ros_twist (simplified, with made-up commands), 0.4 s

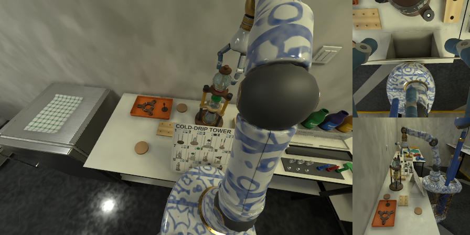R 485 8 472, 0 1 -100, -54 -84 -1, 100, tips 0 -58 147, 50 29 147, -50 29 146. Base. Head 8 53. Camera 12 161 774, 59 8 -80, 14 -99 0

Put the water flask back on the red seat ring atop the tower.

twist: {linear: {x: -0.023, y: 0.000, z: 0.002}, angular: {x: 0.00, y: 0.00, z: 0.00}}
gripper: {position: 0.101}
thumb: {thumb_x: 0.000, thumb_y: 0.000, thumb_z: 0.000}
index: {index_x: 0.000, index_y: 0.000, index_z: 0.000}
middle: {middle_x: 0.000, middle_y: 0.000, middle_z: 0.000}
cmd_vel: {linear: {x: 0.000, y: 0.000}, angular: {z: 0.000}}
head: {pan: 0.00, tilt: 0.00}
